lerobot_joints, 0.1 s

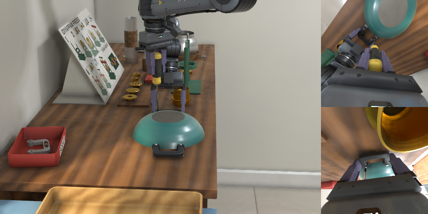R joints -7 34 -86 78 18 -15 17, 72 -101 23, 26 43 -87, -86 52 0, 85. L joints 5 3 -72 86 -53 -82 40, 121 -93 170, -2 0 -100, 100 10 -2, 30. Torso joints 740. Base. Camera 910 1319 643, -46 -81 -35, -87 50 -1
{"right_j1.pos": -7.2, "right_j2.pos": 34.2, "right_j3.pos": -86.0, "right_j4.pos": 77.8, "right_j5.pos": 18.4, "right_j6.pos": -14.9, "right_j7.pos": 17.4, "right_grip.pos": 90, "left_j1.pos": 4.7, "left_j2.pos": 3.0, "left_j3.pos": -72.2, "left_j4.pos": 86.4, "left_j5.pos": -53.1, "left_j6.pos": -82.1, "left_j7.pos": 40.5, "left_grip.pos": 32, "t1.pos": 740.1, "forward.pos": 0.0, "left.pos": 0.0, "turn_left.pos": 0.0}

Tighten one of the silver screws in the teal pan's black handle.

{"right_j1.pos": -7.1, "right_j2.pos": 34.2, "right_j3.pos": -86.0, "right_j4.pos": 77.7, "right_j5.pos": 18.3, "right_j6.pos": -14.9, "right_j7.pos": 17.5, "right_grip.pos": 80, "left_j1.pos": 9.9, "left_j2.pos": 1.6, "left_j3.pos": -76.8, "left_j4.pos": 83.9, "left_j5.pos": -63.0, "left_j6.pos": -78.4, "left_j7.pos": 27.6, "left_grip.pos": 0, "t1.pos": 739.6, "forward.pos": 0.1, "left.pos": 0.2, "turn_left.pos": 0.0}
